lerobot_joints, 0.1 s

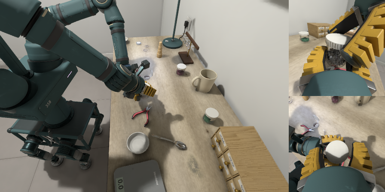R joints -9 40 -9 104 61 24 68, 620 -49 134, 36 57 -73, 85 -53 0, 66. L joints 11 63 16 107 126 55 -13, 621 -52 94, 63 -78 -3, -78 -63 0, 47. Torso joints 21. Camera 664 -483 565, -6 67 -74, 99 10 1
{"right_j1.pos": -9.0, "right_j2.pos": 40.3, "right_j3.pos": -8.5, "right_j4.pos": 104.2, "right_j5.pos": 60.9, "right_j6.pos": 24.0, "right_j7.pos": 67.7, "right_grip.pos": 75, "left_j1.pos": 11.4, "left_j2.pos": 63.4, "left_j3.pos": 16.2, "left_j4.pos": 107.3, "left_j5.pos": 126.0, "left_j6.pos": 55.0, "left_j7.pos": -13.5, "left_grip.pos": 53, "t1.pos": 21.2}

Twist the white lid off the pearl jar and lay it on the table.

{"right_j1.pos": -25.2, "right_j2.pos": 43.5, "right_j3.pos": -26.0, "right_j4.pos": 99.1, "right_j5.pos": 44.8, "right_j6.pos": 31.0, "right_j7.pos": 90.8, "right_grip.pos": 74, "left_j1.pos": 11.3, "left_j2.pos": 63.4, "left_j3.pos": 16.2, "left_j4.pos": 107.3, "left_j5.pos": 126.0, "left_j6.pos": 54.9, "left_j7.pos": -13.5, "left_grip.pos": 43, "t1.pos": 21.2}
